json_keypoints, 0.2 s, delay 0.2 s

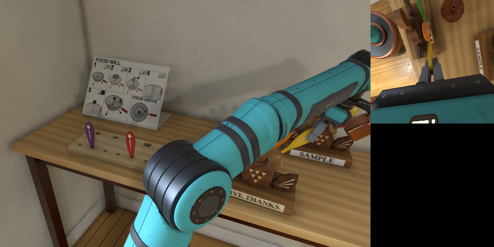R 757 -307 223, -2 30 -95, 100 7 0, 7. Camera -8 -260 606, 79 39 -48, 46 -89 4
{"arm": {"points": [759.4, -343.3, 337.7, 743.5, -307.9, 223.3, 770.6, -306.0, 223.4]}}

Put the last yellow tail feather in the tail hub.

{"arm": {"points": [761.4, -339.7, 332.4, 749.1, -303.9, 218.1, 769.2, -302.5, 218.2]}}
